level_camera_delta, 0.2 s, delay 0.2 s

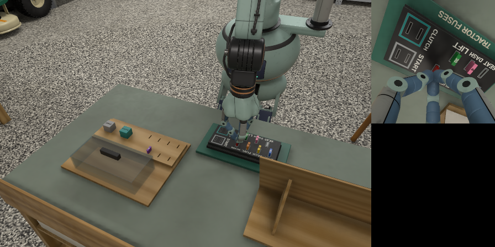R 127 537 569, 1 100 0, 90 -1 -44, 0, tips 0 -7 147, 6 4 148, -7 4 147. Base. Camera 1354, -2 65 76, 100 4 0

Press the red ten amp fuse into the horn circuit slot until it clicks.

R501511501t500504497i494496496m506496497 B500500500
